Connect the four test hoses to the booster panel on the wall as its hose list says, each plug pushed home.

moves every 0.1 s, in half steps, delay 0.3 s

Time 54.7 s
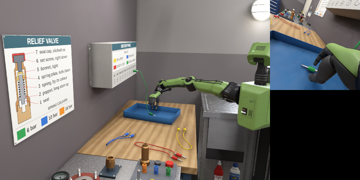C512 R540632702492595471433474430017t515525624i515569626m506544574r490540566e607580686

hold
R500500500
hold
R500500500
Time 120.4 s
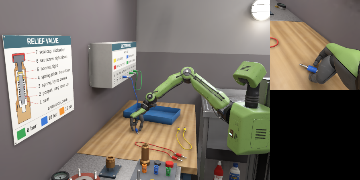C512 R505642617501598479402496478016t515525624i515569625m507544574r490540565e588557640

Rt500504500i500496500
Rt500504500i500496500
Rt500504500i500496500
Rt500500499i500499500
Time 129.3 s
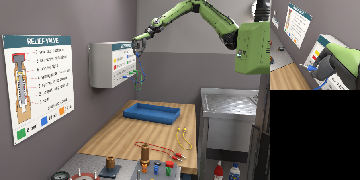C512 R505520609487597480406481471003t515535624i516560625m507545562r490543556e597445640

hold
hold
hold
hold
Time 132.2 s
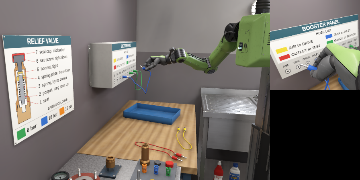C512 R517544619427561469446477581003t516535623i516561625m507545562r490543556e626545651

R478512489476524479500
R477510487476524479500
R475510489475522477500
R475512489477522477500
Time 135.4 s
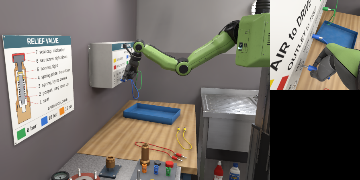C512 R485560612449579466523551583003t515535623i516561625m507545562r490543556e572539605

R493500502497502495500
R490498502
R489498504
hold
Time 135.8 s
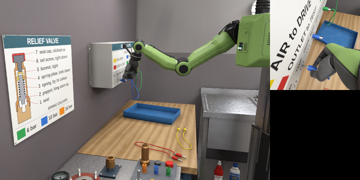C512 R485560612450579465523551583003t515535623i516561625m507545562r490543556e571538605

hold
R493500502t504511497i502487496
hold
R494500500t505515495i502485494
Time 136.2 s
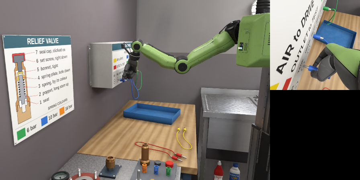C512 R484559612451580465525551582003t514535623i515561625m507545562r490543556e570536605

R497500500499502499500t506521492i504478491
R500500500498504496500t506522491i504477491
Rt506523491
R497500500i504478491
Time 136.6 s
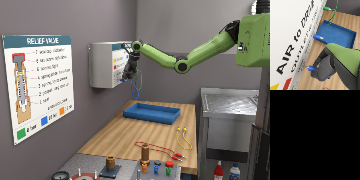C512 R484559612451580465525551582002t513535623i515561625m507545562r490543556e570536605

R490500502
R485500505499500501500
R485500505
hold
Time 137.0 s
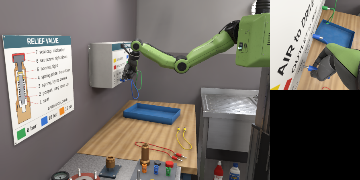C512 R484559612452581465527551581002t514536624i516560625m507545562r490543556e569535604

R487502502
hold
hold
hold
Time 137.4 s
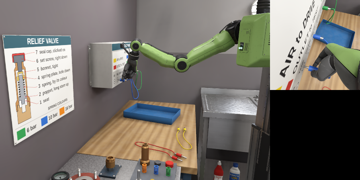C512 R483559612452580465528552581002t513536623i516560625m507545562r490543556e568534604

hold
Rt507523490
hold
R499500501500500500500t504512496i502488496
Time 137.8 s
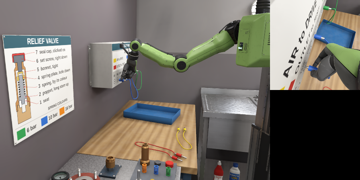C512 R483559612452580465527552581002t514536624i516560625m507545562r490543556e568534604

R504500501t500499500i500499500
R507500501t500498500i500501500
R506500500t500498500i500503500
R504498498500500500500t500497500i500504500
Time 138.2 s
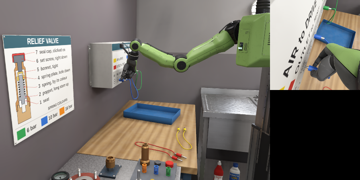C512 R483559612452580465527552581002t515536623i516560625m507545562r490543556e568534604

hold
R501500499501496501500t500497500i500501500m500499502r500499502
R503502500504490504500i499500500m500499506r500499505
R504504501507484507500t500498500r500498506
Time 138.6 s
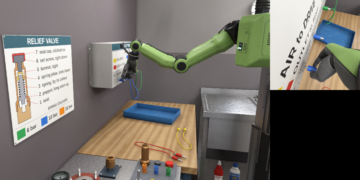C512 R483559612452580465528552581007t515532624i516563625m507545562r490543556e569535604

R508502499510478509500m500500504r500499506
R511502499512474511500r500499505
R511500496513474512500t501499501m499500502
R511500496510478509500m499500502
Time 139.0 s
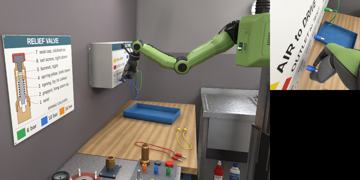C512 R484560612452580465521550584010t514529624i515565625m507544567r490541561e571537605

R508500497510484506500m500500502
R504500498507490504500m500500502
R501500499m500500502
Rm500500502r500500501
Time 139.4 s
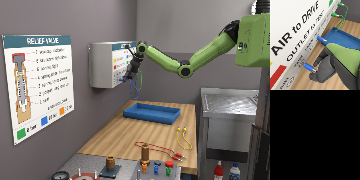C512 R486560612452580463502543590012t515528625i515565625m506544570r490540565e576543607

R501500499500500500500m500500502
Rm500500502
hold
Rt500506500i501495500
R499500499
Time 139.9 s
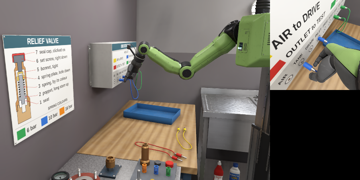C512 R487560612453580463497540592012t515528625i515565625m506543573r490540566e577545608

Rt500506500i501494500
Rt500506500i500495500
Rt500506500i500494500
Rt500505498i500495498
Rt501514494i503485494m500500498r500500498
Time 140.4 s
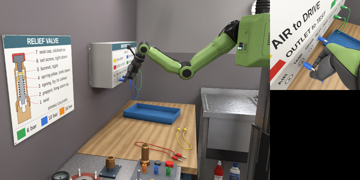C512 R487560612453580463497540591003t515533625i516560626m506543574r490540566e577545607

R499500499t502523490i504477489m500500497r500500497
Rt502527488i505473487m500500497
Rt503529486i505471485m500500497r500500497
R493498499m500500497r500500497
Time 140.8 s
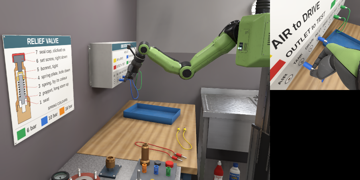C512 R487560612453580463497540591000t516537624i516557625m506544573r490540566e577545607

R490500499m500500497
R487500502m500500497r500501497
R483500504
R479500503500498503500t503529486m500500497r500501497
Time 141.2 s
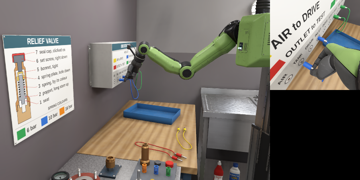C512 R487560612453580463498540591000t516538624i516556625m507544569r490540562e577545607

R476500503
R472500505m500500497r500501498
R468500506499500501500
R465500506
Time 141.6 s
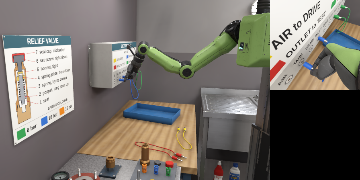C512 R487560612453580463498541591000t515538624i516556625m507544566r490541558e576544607

R461500508499500504500m500501499r500501499
R458500508
R455500508
R452502509
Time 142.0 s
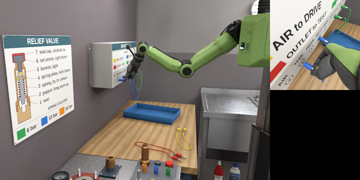C512 R486560612454581463498541591000t515538624i516556625m507544563r490542557e575542607

R480512504500500497500
R482512503
hold
R487506502
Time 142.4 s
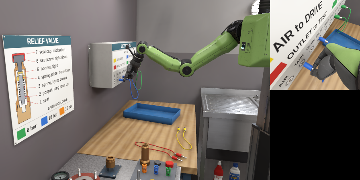C512 R486560612454581463499541591000t515537624i516555625m507545563r490543556e574541607

hold
hold
hold
R485504502
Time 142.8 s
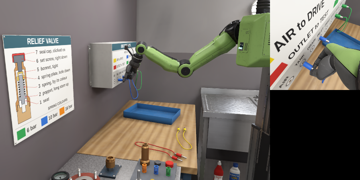C512 R485561612455581463499542591000t517536624i517553624m507545563r490543556e574542607

R483504504
R479504506
R476504506
R473504506
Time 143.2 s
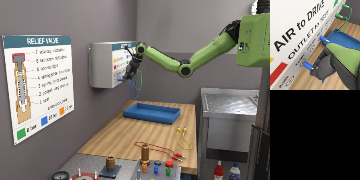C512 R485561612455581463499542591000t517536624i517553624m507545563r490543556e574542607

R469504508500500503500
R468504509
R469504508500500503500
R472504507
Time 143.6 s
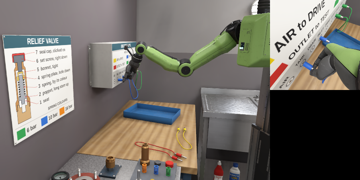C512 R485561612456581462499542591000t516536624i517553624m507545563r490543556e574541606

hold
hold
R486506504t502530486i504478488
R499512501t501519492i502489494m500499503r500499503
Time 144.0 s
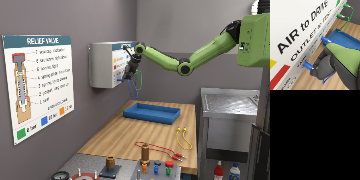C512 R483562613456581462499542591000t517536624i517551623m507545563r490543556e573540606

R499512501t499501498i500505500m500499507r500499505
Rt498490500i498516502m500498508r501497507
Rt498488501i498519504m499500508r500498507
R503498505t498489501i498513502r500499505
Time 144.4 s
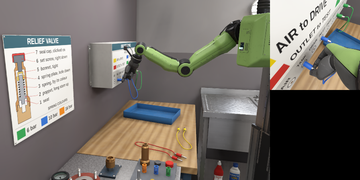C512 R484562612455581462499542591000t517537624i517551623m507545563r490543556e574541606

R499486510501500499500t499496501i499504501m500500502
R494476513503500500500i499500500m500500501
R494480510t501501500i500499500
hold
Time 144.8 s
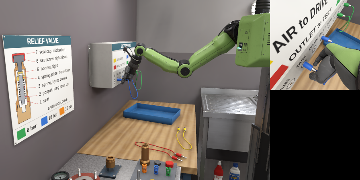C512 R483563613455581463499542591014t515526624i515567625m506544573r490540565e575542607

hold
Rt500501500
R500500500t500502500
hold
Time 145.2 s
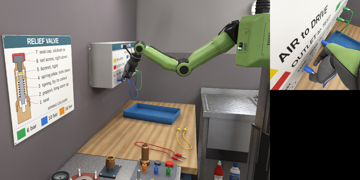C512 R482560615455581463499541591015t515525625i515568626m506543574r490540566e573540608

R504482498
R515450498
R527424497505496507500
R538418496512490516500
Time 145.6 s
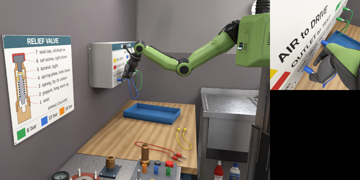C512 R483560615455581463499540591015t515526625i515568626m506543574r490540566e573540608

R546436496517486523500
R551460497519484527500
R548482497520482529500
R547494499522482527500
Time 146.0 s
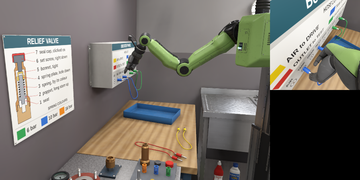C512 R488545615450580466492535593014t515527625i515568626m506543574r490540566e574540610

R548500497522480527500
R548502497522480527500
R546502496522480527500
R548504497522478527500
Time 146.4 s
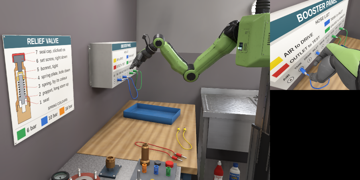C512 R498541615439574471475517595014t515527625i515568626m506543574r490540566e586550616

R548504497521476524500
R548502497520476523500
R545500497518474522500
R544498496520470520500
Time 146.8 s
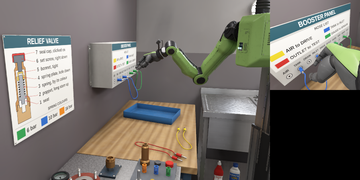C512 R508541614430565472459496591014t515527625i515568626m506543574r490540566e604556627

R539496495519468517500
R535492494519466512500
R529488491517464507500
R523484486516464503500
